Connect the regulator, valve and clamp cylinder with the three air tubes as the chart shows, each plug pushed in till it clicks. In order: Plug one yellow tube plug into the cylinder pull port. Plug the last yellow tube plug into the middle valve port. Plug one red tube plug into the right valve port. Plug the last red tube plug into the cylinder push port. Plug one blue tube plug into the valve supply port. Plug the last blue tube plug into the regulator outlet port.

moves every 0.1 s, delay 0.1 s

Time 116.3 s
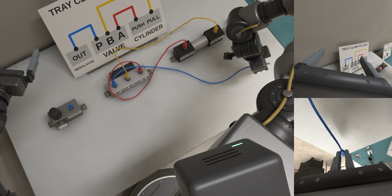C571 R603757373550586510484498599013e607654374 L413681348507527596600501492110e423703237

R442472488500501514500
R440477488499501515500e486489507
R438480487499501515500e476486511
R436483486499501515500e471488512
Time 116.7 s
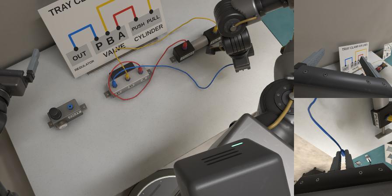C571 R579746368532594510486495599013e605649376 L413681349507527596600501492110e423703237

R437485486499501514500e470493511
R436486486499501514500e469494511
R436488486499501514500
R436489486499501514500
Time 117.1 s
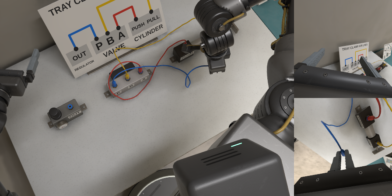C571 R552740363513599509489493599013e593645381 L413681348507527596600501492110e423703237

R436490485499501515500
R436491485499501515500
R436492485499501514500
R436493486499501514500e464500504
